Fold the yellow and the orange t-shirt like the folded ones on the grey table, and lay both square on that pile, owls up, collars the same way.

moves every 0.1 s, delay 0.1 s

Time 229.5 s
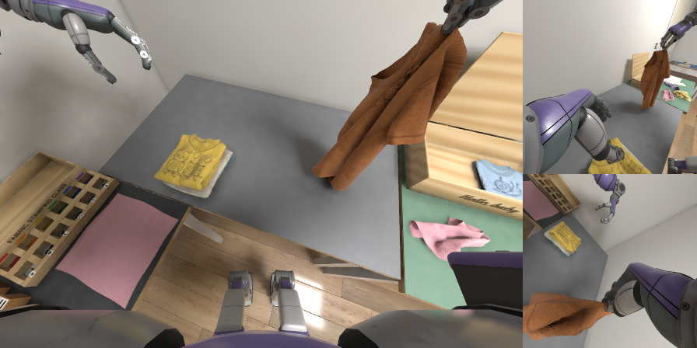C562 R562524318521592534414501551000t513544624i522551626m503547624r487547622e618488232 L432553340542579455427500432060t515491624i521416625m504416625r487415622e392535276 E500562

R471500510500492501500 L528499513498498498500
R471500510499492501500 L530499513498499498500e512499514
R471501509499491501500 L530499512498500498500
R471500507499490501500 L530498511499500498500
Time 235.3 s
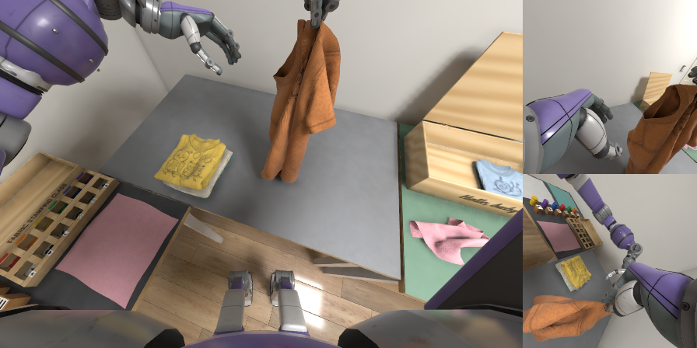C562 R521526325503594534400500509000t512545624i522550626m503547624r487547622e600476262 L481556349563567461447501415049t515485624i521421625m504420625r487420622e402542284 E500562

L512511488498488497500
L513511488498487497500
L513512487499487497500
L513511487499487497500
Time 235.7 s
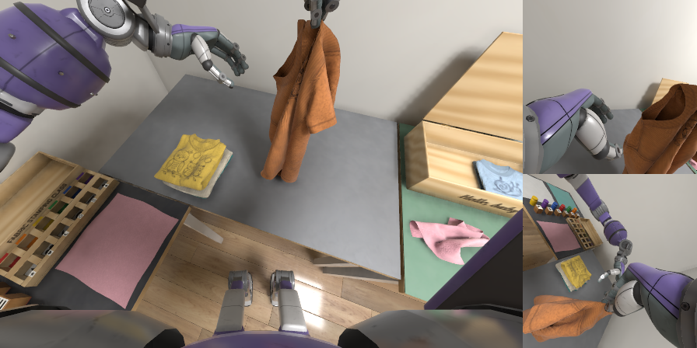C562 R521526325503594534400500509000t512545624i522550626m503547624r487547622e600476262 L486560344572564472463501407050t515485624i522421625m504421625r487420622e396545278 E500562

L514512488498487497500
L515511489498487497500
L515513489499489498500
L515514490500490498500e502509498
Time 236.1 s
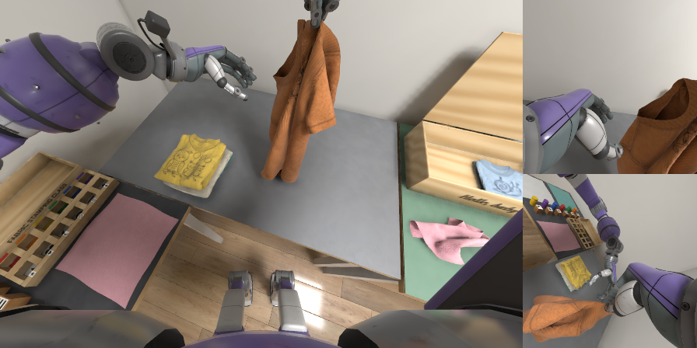C562 R521525325503594534400500509000t512545624i522550626m503547624r487547622e600476262 L492565340578560485481500402050t515485624i522421625m504421625r487420622e393546274 E500562

L516513491500491498500
L516513490499491497500
L516511491499492498500
L516509492500492498500
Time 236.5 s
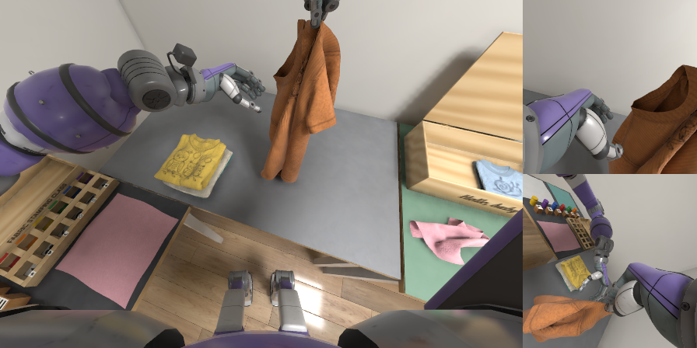C562 R521525325503594534400500509000t512545624i522550626m503547624r487547622e600476262 L499570336581558495494500400050t515485624i522421625m504421625r487420622e395551273 E500562

L516507495500494499500
L515506496500497499500
L515504498
L515504499
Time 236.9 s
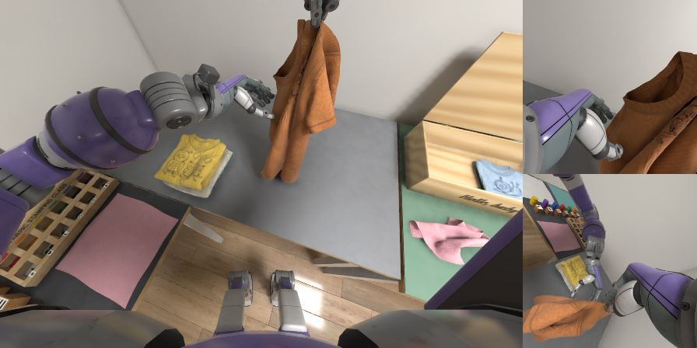C562 R521525325503594534400500509000t512545624i522550626m503547624r487547622e600476262 L505573333583556501502500400050t515485624i522421625m504421625r487420622e400559274 E500562

L514503500
L513502501
L511501501
L509501501
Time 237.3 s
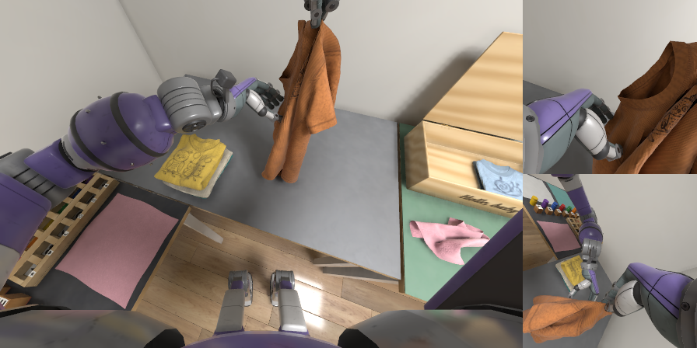C562 R521525325503594534400500509000t512545624i522550626m503547624r487547622e600476262 L511574333583556501502500400050t515485624i522421625m504421625r487420622e405563276 E500562

hold
hold
L500500500
hold
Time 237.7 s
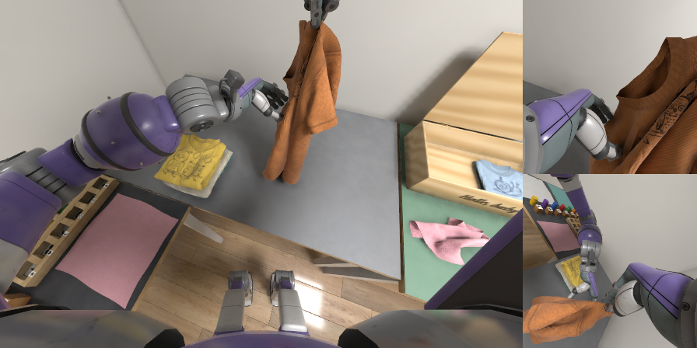C562 R521525325503594534400500509000t512545624i522550626m503547624r487547622e600476262 L514574333583556501502500400050t515485624i522421625m504421625r487420622e407564277 E500562

hold
hold
hold
hold
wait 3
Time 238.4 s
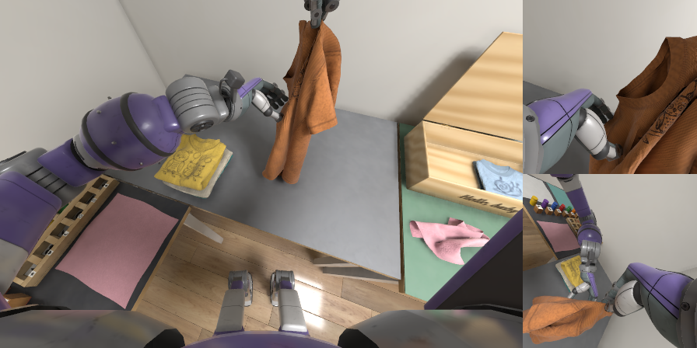C562 R521525325503594534400500509000t512545624i522550626m503547624r487547622e600476262 L514574333583556501502500400050t515485624i522421625m504421625r487420622e407564277 E500562

hold
hold
hold
hold
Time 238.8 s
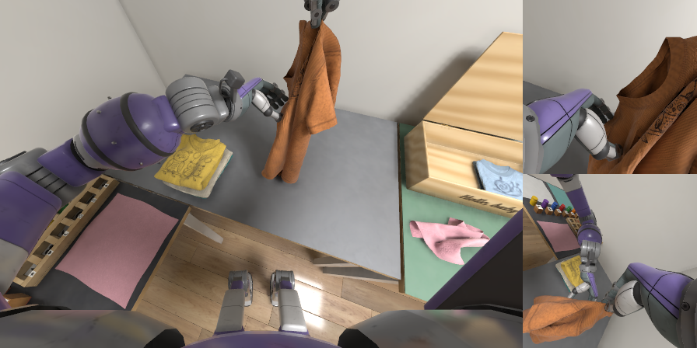C562 R521525325503594534400500509000t512545624i522550626m503547624r487547622e600476262 L514574333583556501502500400050t515485624i522421625m504421625r487420622e407564277 E500562

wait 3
L499500501t500504500i499496500m500496500r500496500
L499500503t500510500i499490500m500490500r500491500
L499500504500500499500t500515500i500486500m500486500r500486500
L499500504t500514500i500487500m500487500r500487500
L499500505500501499500t500508500
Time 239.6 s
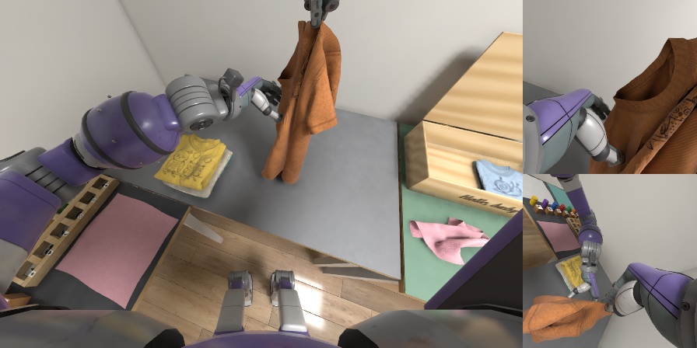C562 R521525325503594534400500509000t512545624i522550626m503547624r487547622e600476262 L514574335583555501502500400074t515498624i521408625m504408625r487408622e407564277 E500562

L499499506
L500500505500501499500
L500500504500501499500
L500500504
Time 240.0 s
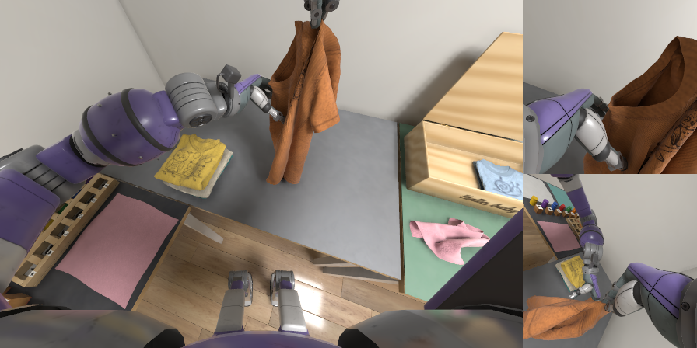C562 R521525325503594534400500509000t512545624i522550626m503547624r487547622e600476262 L513574337584554500500500400085t515503624i521403625m504403625r487403622e407563278 E500562

L500500505500501499500
L501500504500502499500e499495503
L502500503500503499500e499493504
L502501503500507499500
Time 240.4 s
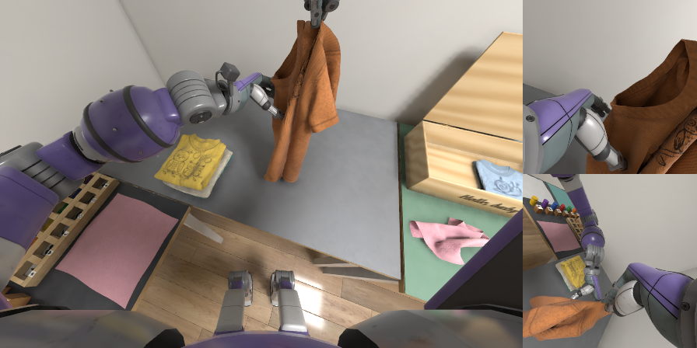C562 R521525325503594534400500509000t512545624i522550626m503547624r487547622e600476262 L514574338585553498498500400085t515503624i521403625m504403625r487403622e407562279 E500562

L503501503500511498500
L504500503499513497500
L505500502499513497500
L506500501500513498500
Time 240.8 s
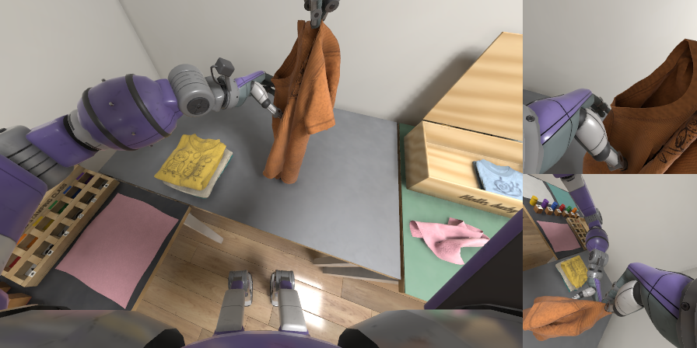C562 R521526325503594534400500509000t512545624i522550626m503547624r487547622e600476262 L515574339585550485483499402085t515503624i521403625m504403625r487403622e406556282 E500562

L507500501500512498500
L508500500499511498500
L508500499499510499500e509497508
L507499499500508499500e508501505
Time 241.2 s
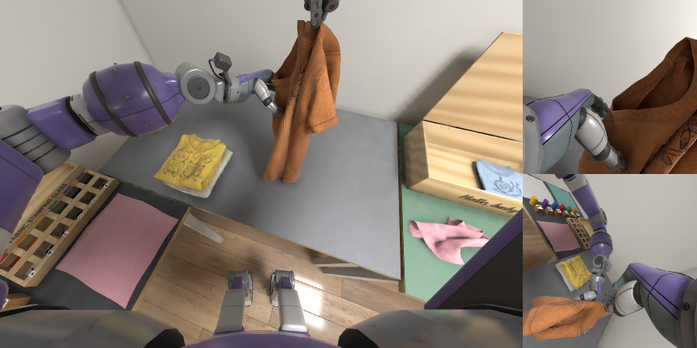C562 R521526325503594534400500509000t512545624i522550626m503547624r487547622e600476262 L518575339583548471467499406085t515503624i521403625m504403625r487403622e408550286 E500562

L505499500500506499500e507505503
L503501499500504499500e504505501
Le501502500
hold
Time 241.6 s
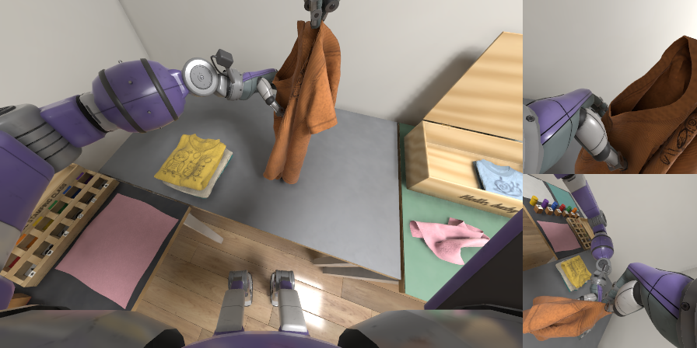C562 R521525325503594534400500509000t512545624i522550626m503547624r487547622e600476262 L520574338581547464460500409085t515503624i521403625m504403625r487403622e411551288 E500562

hold
hold
hold
hold
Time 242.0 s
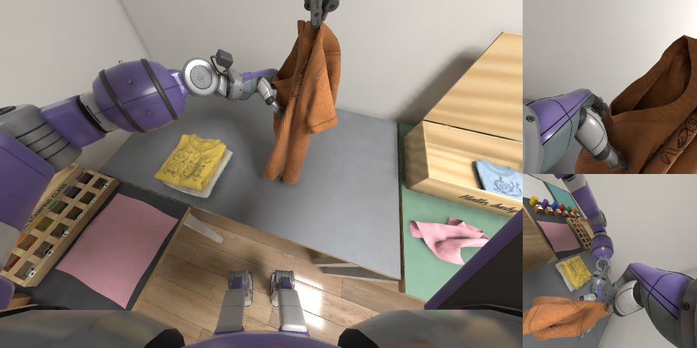C562 R521525325503594534400500509000t512545624i522550626m503547624r487547622e600476262 L520574338581547464460500409085t515503624i521403625m504403625r487403622e411551288 E500562

hold
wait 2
Lm500501500
L500500499t500495500i500505500m500505500r501505500
L499500498
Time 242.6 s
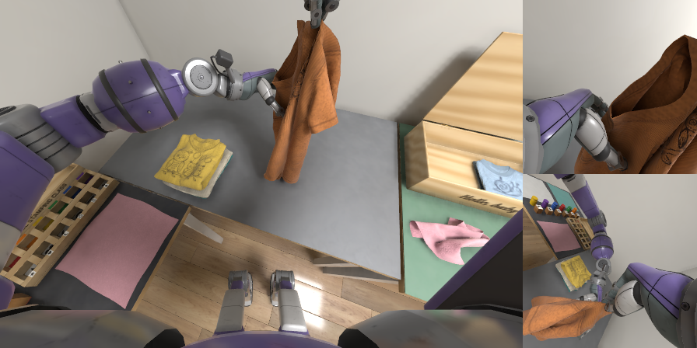C562 R521525325503594534400500509000t512545624i522550626m503547624r487547622e600476262 L520574338581547464460500409084t515503624i521403625m504404625r487403622e411551288 E500562

Lt500495500i500505500m500505500r500505500
L499500498t500495500i500505500m500505500r500505500
Lt500495500i500505500m500505500r500505500
L500500498t500496500i500505500m500505500r500505500
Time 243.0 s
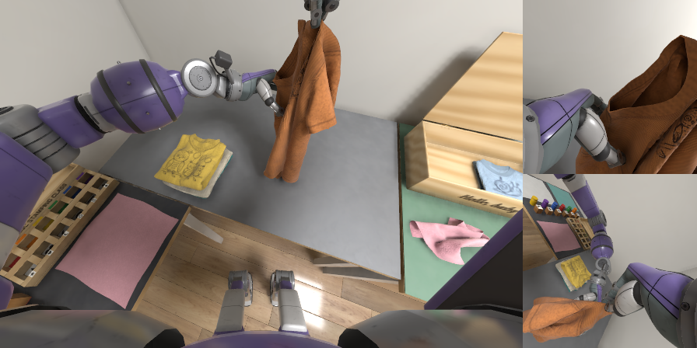C562 R521525325503594534400500509000t512545624i522550626m503547624r487547622e600476262 L519574337581547464460500409070t515496624i521411625m504411625r488410622e410551288 E500562

L500500498t500496500i500505500m500505500r500505500
L499500498t500496500i500505500m500505500r500505500
L499500498t500496500i500505500m500505500r500505500
L499500498t500496500i500505500m500505500r500505500
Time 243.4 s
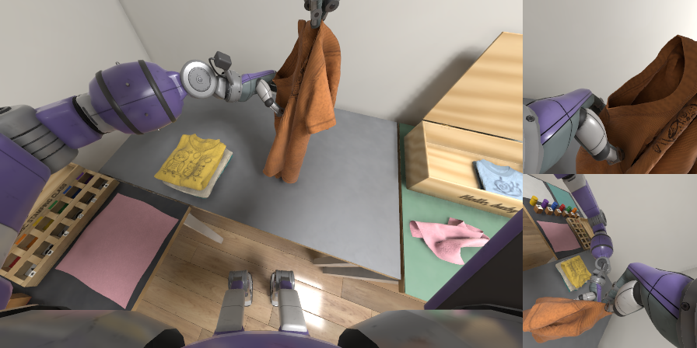C562 R521525325503594534400500509000t512545624i522550626m503547624r487547622e600476262 L519574337581547464460500409058t515491624i521417625m504417625r488417622e410551287 E500562

L499500498t500496500i500505500m500505500r500505500
Lt500496500i500505500m500505500r500505500
L500500498t500496500i500505500m500505500r500505500
L500500498t500496500i500505500m500505500r500505500
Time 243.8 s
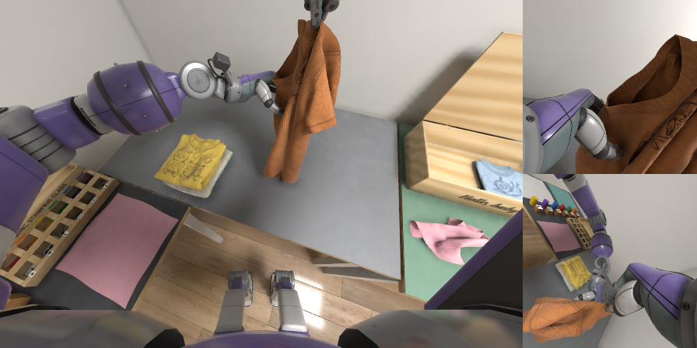C562 R521525325503594534400500509000t512545624i522550626m503547624r487547622e600476262 L519574336581547464460500409047t515486624i521424625m504424625r488423622e409551287 E500562

L499500498t500496500i500505500m500505500r500505500
L499500498t500496500i500505500m500505500r500505500
L499500498t500495500i500505500m500505500r500505500
Lt500495500i500505500m500505500r500505500
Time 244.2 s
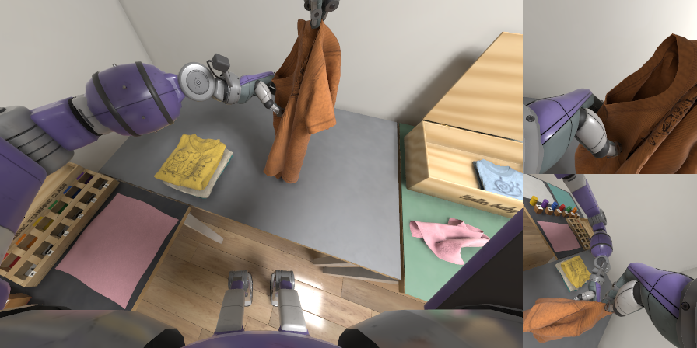C562 R521525325503594534400500509000t512545624i522550626m503547624r487547622e600476262 L519574335581547464460500409036t515481624i521430625m504430625r488429622e409551287 E500562

L499500499t500495500i500505500m500505500r500505500
L499500498t500495500i500505500m500505500r500505500
L499500498t500495500i500505500m500505500r500505500
L500500498t500495500i500506500m500505500r500505500
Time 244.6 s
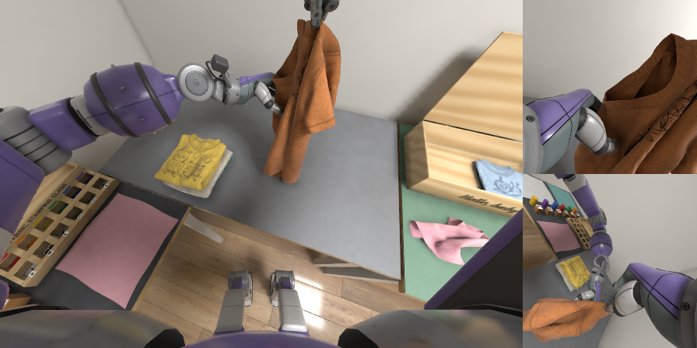C562 R521525325503594534400500509000t512545624i522550626m503547624r487547622e600476262 L518574334581547465460500408023t515475625i521437626m504437625r488436622e408551286 E500562

L500500498t500495500i500506500m500505500r500505500
L499500498t500495500i500506500m500505500r500505500
L499500498t500495500i500506500m500505500r500505500
L499500498t500494500i500506500m500505500r500505500
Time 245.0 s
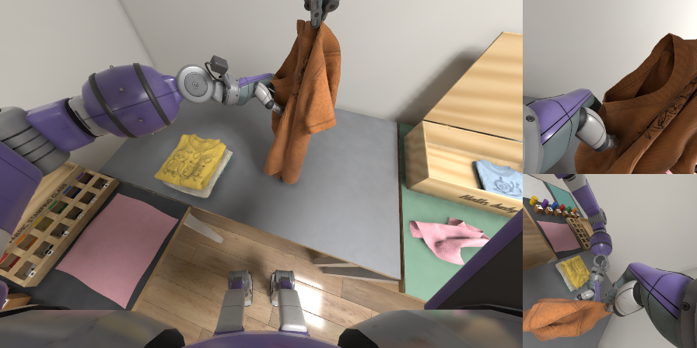C562 R521525325503594534400500509000t512545624i522550626m503547624r487547622e600476262 L518574334581547464460500409011t515469625i521444626m504443625r488442622e408551286 E500562

L500500498t500494500i500507499m500505500r500506500
L499500498t499494500i500507498m500505500r500506500
Lt499493500m500505500r500506500
Lm500506499
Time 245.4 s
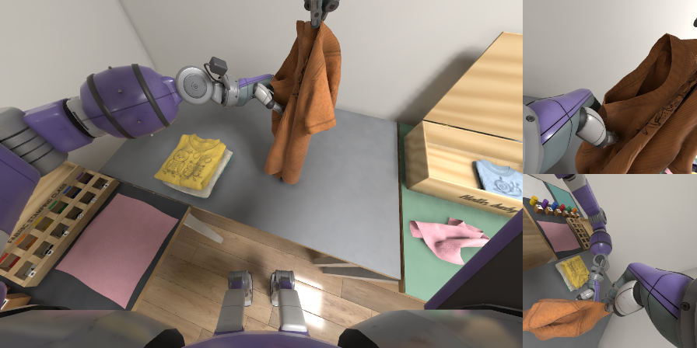C562 R521525325503594534400500509000t512545624i522550626m503547624r487547622e600476262 L518574333581547464460500409002t515466626i521449626m504448626r488449622e407550286 E500562

Lt501483494i499509496m500505497r500503499
Lt503471488i498517493m501509495
Lt504462481i498522489m501512493
hold
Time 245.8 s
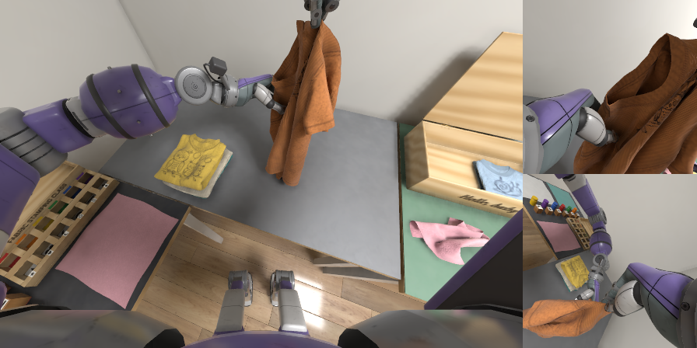C562 R521525325503594534400500509000t512545624i522550626m503547624r487547622e600476262 L518574333581547464460500409000t516464626i522450626m504450626r488453621e407550285 E500562

hold
hold
hold
hold
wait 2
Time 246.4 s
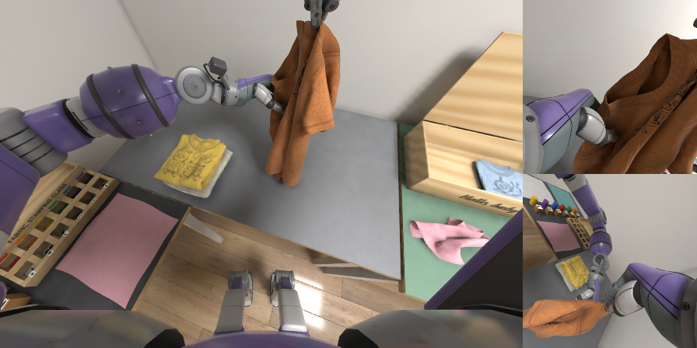C562 R521525325503594534400500509000t512545624i522550626m503547624r487547622e600476262 L518574333581547464460500409000t515464625i521449626m503450626r488453621e407550286 E500562

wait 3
R501500500 L500499504502501501500
R501501500500499499500 L499497507503502503500
R502501499 L499496510505503504500
R502501499499498499500 L499495511506503504500
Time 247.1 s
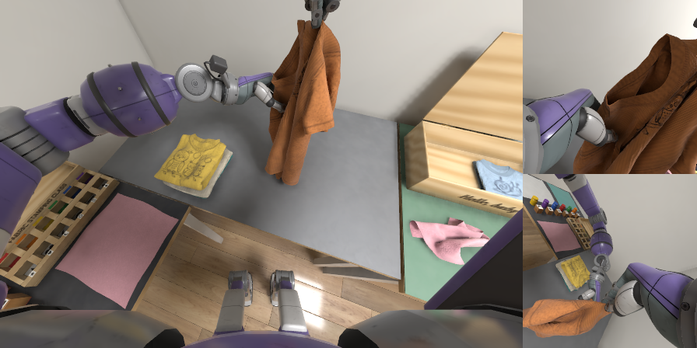C562 R521526325503594534400500508000t512545624i522550626m503547624r487547622e600476262 L517574334579549464458501409000t515464625i521449626m503450626r488453621e408550286 E500562

R503501499 L498495513507503505500
R503502499499498500500 L498493514507504506500
R502502498499497499500 L498491515508504507500
R502502499499497499500 L498491515509505507500
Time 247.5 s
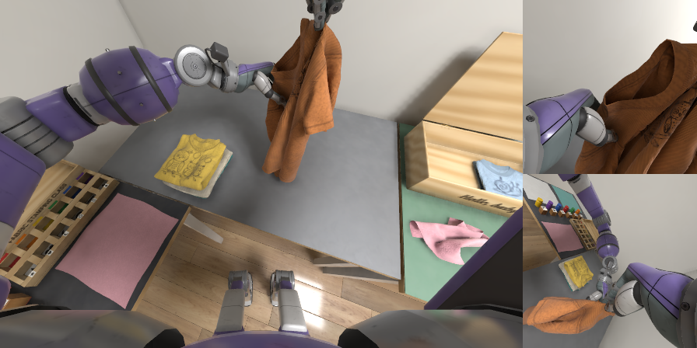C562 R522526324503594533400501506000t512545624i522550626m503547624r487547622e601477262 L516572339574558466454507412000t515464625i521449626m503450626r488453621e410548289 E500562

R503502499499497499500 L497490515510505507500
R503502498 L498489515510505507500
R503501498499497499500 L498486516510505508500
R504502498499497499500 L498486515510505508500
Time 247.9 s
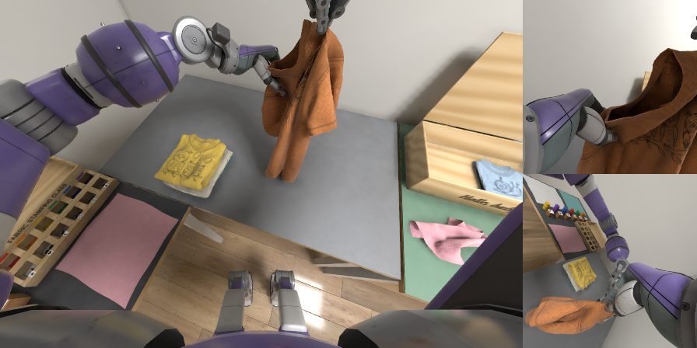C562 R523527324503595532400502502000t512545624i522550626m503547625r487547622e602478263 L515568346565570469446513417000t515464625i521449626m503450626r488453621e414544292 E500562

R504503499499497499500 L498484515511506509500
R503503499499497499500 L498484514511506509500
R503502498499497499500 L499483513511506509500e509481508
R504502498499497499500 L499482513512506509500e509480508
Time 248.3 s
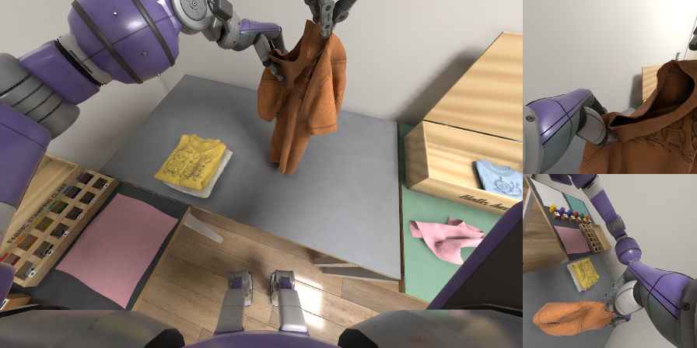C562 R524528323503595531400504498000t512545624i522550626m503547625r487547622e602480263 L514563352554581476438518424000t515464625i521449626m503450626r488453621e418539296 E500562

R504502498499497499500 L499481511512506509500e509481507
R504502498499497499500 L499482510511506509500e509483506
R503502498499497499500 L500480510511506509500e509482505
R503502499499497499500 L500481509511506508500i498523489
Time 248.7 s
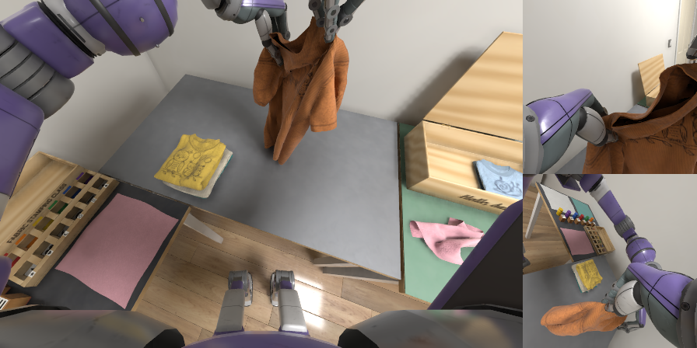C562 R526529322503595530400505493000t512545624i522550626m503547625r487547622e603481264 L513555357541590486429521433000t515464625i521449626m503450626r488453621e422531299 E500562

R503502499499497499500 L500480507511505508500
R504502498499497499500 L500480506511505508500
R503502498499497499500 L501480505511505508500
R503502498499497499500 L501481504510506508500
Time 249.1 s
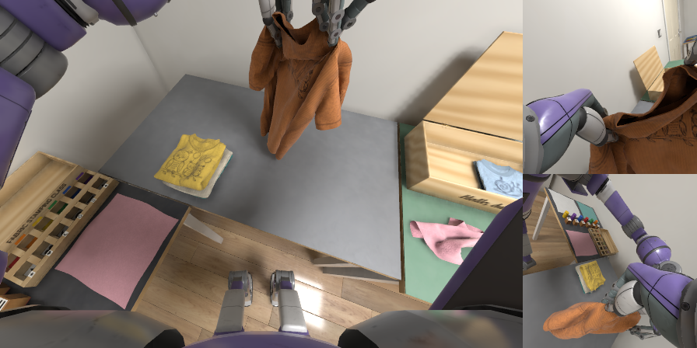C562 R527530321503596529401506489000t512545624i522550626m503547625r487547622e604482264 L512547361529596497422522442000t515464626i521449626m503451625r488453621e425524301 E500562

R503502499499497499500 L501482503510506508500
R503502499499498499500 L501483503509505507500
R502502499500498499500 L501483501508504507500
R502502498500498499500 L501484500508504506500
